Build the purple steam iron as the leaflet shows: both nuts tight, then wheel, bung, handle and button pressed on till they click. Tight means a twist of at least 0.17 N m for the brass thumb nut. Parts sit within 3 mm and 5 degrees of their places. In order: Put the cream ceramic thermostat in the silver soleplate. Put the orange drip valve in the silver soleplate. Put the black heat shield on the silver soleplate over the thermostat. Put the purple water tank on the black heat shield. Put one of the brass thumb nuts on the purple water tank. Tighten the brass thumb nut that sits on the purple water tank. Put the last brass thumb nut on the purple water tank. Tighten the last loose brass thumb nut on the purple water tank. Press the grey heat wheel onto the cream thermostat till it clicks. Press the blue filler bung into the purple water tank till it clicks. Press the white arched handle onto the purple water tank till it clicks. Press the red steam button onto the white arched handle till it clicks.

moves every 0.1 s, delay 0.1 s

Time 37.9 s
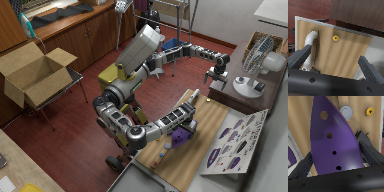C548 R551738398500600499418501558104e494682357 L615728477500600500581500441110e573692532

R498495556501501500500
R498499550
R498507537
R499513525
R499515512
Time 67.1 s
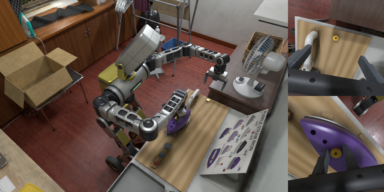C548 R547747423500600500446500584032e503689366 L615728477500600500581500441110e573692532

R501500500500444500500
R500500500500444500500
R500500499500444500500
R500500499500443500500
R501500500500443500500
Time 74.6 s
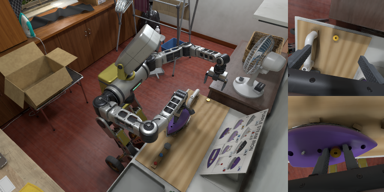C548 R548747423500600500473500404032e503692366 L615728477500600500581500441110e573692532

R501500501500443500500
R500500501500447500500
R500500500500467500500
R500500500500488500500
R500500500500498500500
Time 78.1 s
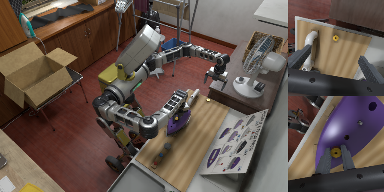C548 R548747423500600500600500505022e502684368 L614728477500600500581500441110e573692532

R500500500500534500500
R500499500501514500500
hold
R500500500500501500500
hold
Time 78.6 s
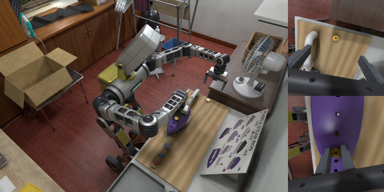C548 R548747423500600500594500465023e502682368 L615728477500600500581500441110e573692532

hold
R500499500500501500537 L500504500500504500460
R500499500500500500500 L500509500500510500460
R500496500500495500500 L500516500500520500460
R500493500500489500500 L500523500500529500469
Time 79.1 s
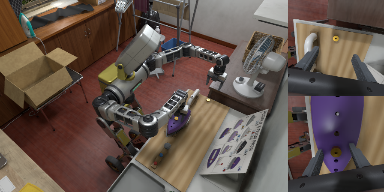C548 R548747423500600500595500467060e502682368 L615732477500600500571500429068e572693533

R499486497500479500500 L500531500500537500500
R498481493500469500500 L500537500500543500500
R494481486500459500500 L500537500500544500500
R491483479500452500500 L500534500500542500500
R489486475500449500500 L500529500500535500500
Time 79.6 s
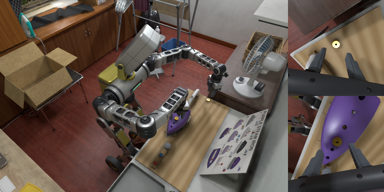C548 R546738417500600500596500528060e498680363 L615750477500600500504500400046e572699534

R488489473500449500500 L500523500500528500500
R488491473500449500500 L500515500500519499500
R488492473499448500500 L500509500500511499500
R488492473499448500500 L500504500500505500500
R489492472500449501500
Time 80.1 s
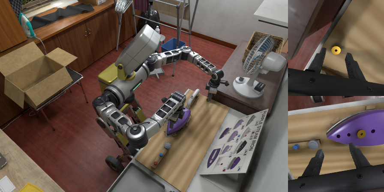C548 R539733403500600500533500594060e488682352 L615757477500600500472500404046e572701535

R489493472500449501500
R488494473500449500500
R488494474500450500500
R489493475500453500500
R491495478500461500500e483500491
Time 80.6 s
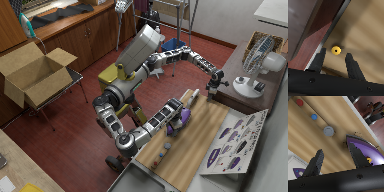C548 R533729387500600500439500580060e477685344 L614757477500600500472500404046e572701534

R493496483500469500500
R496497489499478500500
R498498494499487500500
R499500497500494500500
R499500499
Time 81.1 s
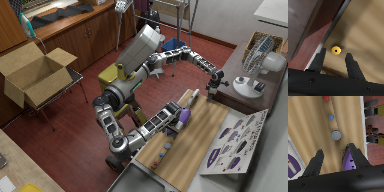C548 R531728383500600500419500559060e473685342 L615757477500600500472500404046e572701534

hold
hold
L500505500e499497502
L500510500
L500513500
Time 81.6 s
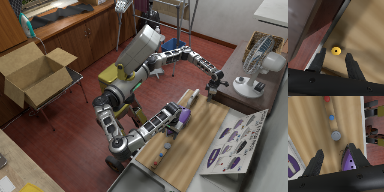C548 R531728383500600500419500559060e473685342 L615759477500600500472500404046e572701534

L500514500
L500511500
L500507499
hold
L500501500
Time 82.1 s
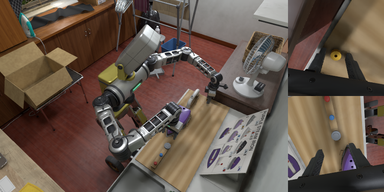C548 R531728383500600500419500559060e473685342 L614764476500600500472500404046e572702534

hold
hold
hold
L500500500500500500470
hold
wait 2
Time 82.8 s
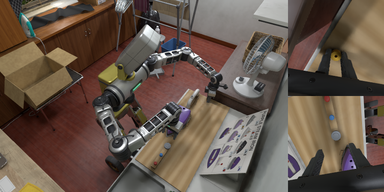C548 R531728383500600500419500559060e473685342 L614764477500600500472500404022e572702534

L500499500
L500494500500502500500
L499486500499505500493
L498474499500509500500
L494465496500514500500
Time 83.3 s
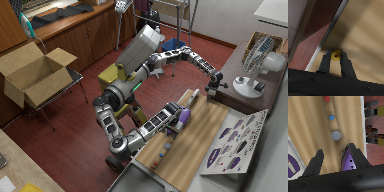C548 R531728383500600500419500559060e473685342 L614758477500600500466500406022e571701535

L485463489500518500500
L474467483500520500500
L463473475500523500500
L456479469501525500500
L452485467501526501500e507494484
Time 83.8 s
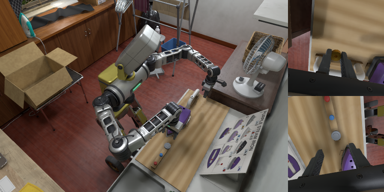C548 R531728383500600500419500559060e473685342 L599742466501600500432501427022e573697533

L451489466500526501500e508493480
L451491466500527501500e509494477
L451492466500527501500
L452493467500525501500
L455494470500523500500
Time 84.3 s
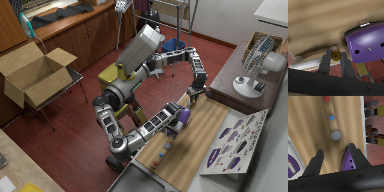C548 R531728383500600500419500559060e473685342 L570737446500600501404500471022e578694519

L462497475500520500500
L470499480500516501500
L481503487499511501500
L490505493499506500500
L497504497
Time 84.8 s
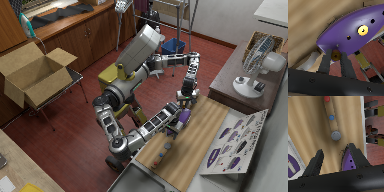C548 R531728383500600500419500559060e473685342 L559737439500600500400500493022e580695507

L499502499500501500500
hold
hold
hold
L500502500
L500504499
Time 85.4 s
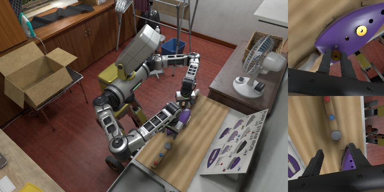C548 R531728383500600500419500559060e473685342 L559738439500600500400500494022e580695506

L500506498
L500506498
L501506499e500498502
L501505500e500498502
L500505500
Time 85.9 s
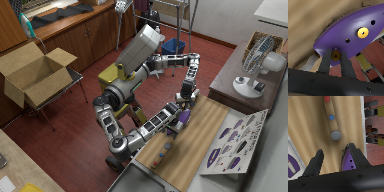C548 R531728383500600500419500559060e473685342 L559741438500600500400500493022e580695506

L499506500
L500506500
L500505500
L500506500
L500506500
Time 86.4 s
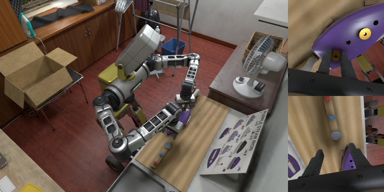C548 R531728383500600500419500559060e473685342 L559744438500600500400500493022e580697506

L500506501
L500504500
hold
hold
L500501500500488501515
L500501500500474501511
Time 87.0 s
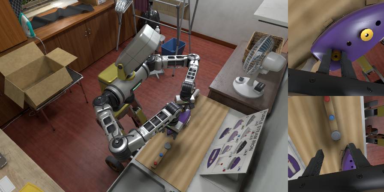C548 R531728383500600500419500559060e473685342 L559746438500600500400500492023e580698507

L500501500500460500500
L500500500500449499500
L500499500500443500500e500497500
L500499500500441500500
L500500500500441500500
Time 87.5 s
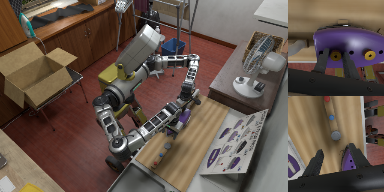C548 R531728383500600500419500559060e473685342 L559746438500600500441500419033e580697507

L500501500500442500500
L500500500500442500500e500498499
L500500500500441500500
L500500500500441500500
L500500500500441500500
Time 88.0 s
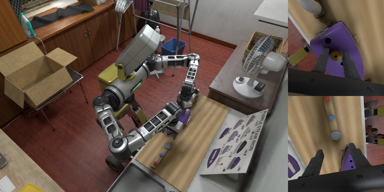C548 R531728383500600500419500559060e473685342 L559746438500600500543500410033e580697507

L500500500500441500500e500498499
L500500500500442500500
L500500500500442500500
L500500500500441500500e501498501
L500500500500441500500
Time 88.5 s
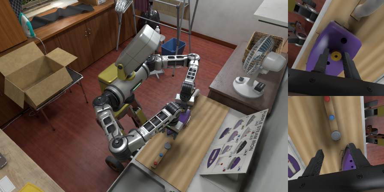C548 R531728383500600500419500559060e473685342 L559746438500600500600500495033e580697507

L500500500500442500500
L500500500500442501500
L500500500499441500500e501498501
L500500500500441500500
L500500500500442500500
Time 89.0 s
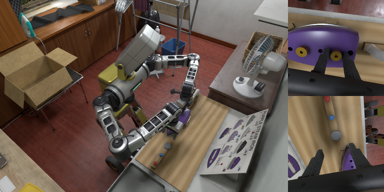C548 R531728383500600500419500559060e473685342 L559746438500600500551500586033e580696507

Re500501500 L500500500500442500500e500497501
L500500500500441500500
L500499500500441500500
L500500500500446500500
L500500500499466500500
